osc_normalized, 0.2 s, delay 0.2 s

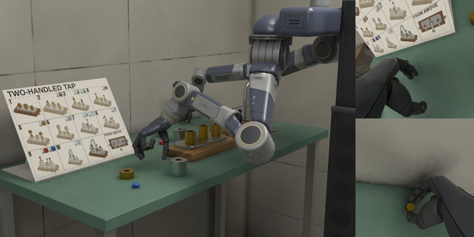R 745 -197 28, 0 0 -100, 87 -49 0, 22, tips 15 28 124, 24 65 126, 7 66 126, -10 40 66, -22 39 60. L 389 401 46, 0 0 -100, -86 -51 0, 59, tips 15 -10 124, 24 -83 125, 7 -84 125, -10 -40 66, -22 -39 59. Base. Camera -679 1492 487, 65 -73 -20, -75 -66 0

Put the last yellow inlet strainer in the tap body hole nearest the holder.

[0.000, 0.002, -0.002, 0.000, 0.000, 0.000, 0.83, 0.000, 0.000, 0.000, 0.000, -0.011, 0.000, 0.000, -0.021, -0.003, 0.000, 0.000, 0.000, 0.000, 0.000, 0.000, 0.000, 0.000, 0.000, 0.000, 0.000, 0.000, -0.22, 0.000, 0.000, 0.000, 0.000, 0.000, 0.000, 0.000, 0.000, 0.000, 0.000, 0.000, 0.000, 0.000, 0.000, 0.000, 0.000, 0.000, 0.000]
